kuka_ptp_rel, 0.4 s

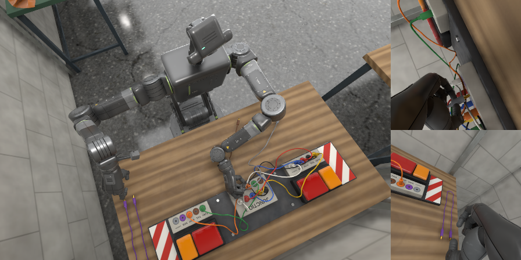R joints 133 87 -89 112 -102 96 -138, 422 -470 1042, 0 0 -100, 92 -38 0, 15, tips 17 26 107, 17 68 108, 6 43 74, -10 40 66, -22 39 59. L joints 107 1 -113 85 24 -82 31, 646 -17 904, 67 67 -32, -70 71 2, 1, tips 18 -36 105, 19 -58 107, 7 -46 60, -10 -44 54, -22 -43 50. Torso joints 184. Base. Camera 556 -197 1781, -30 9 -95, 39 92 -4

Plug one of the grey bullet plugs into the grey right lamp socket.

R: PTP_REL {A1 -0.05, A2 -0.10, A3 -0.04, A4 -0.11, A5 -0.02, A6 -0.05, A7 0.00}
R: GRIP(14.8)
L: PTP_REL {A1 -0.38, A2 -0.05, A3 -0.16, A4 -0.29, A5 -0.31, A6 0.17, A7 0.13}
L: GRIP(0.0)
L: SET_thumb({thumb_x 2.1, thumb_y -8.2, thumb_z -5.7})
L: SET_index({index_x 2.0, index_y 6.1, index_z -6.0})
L: SET_middle({middle_x -0.2, middle_y 0.0, middle_z 2.3})
L: SET_ring({ring_x 0.7, ring_y 1.9, ring_z 2.1})
L: SET_little({little_x -0.4, little_y 1.2, little_z 1.2})
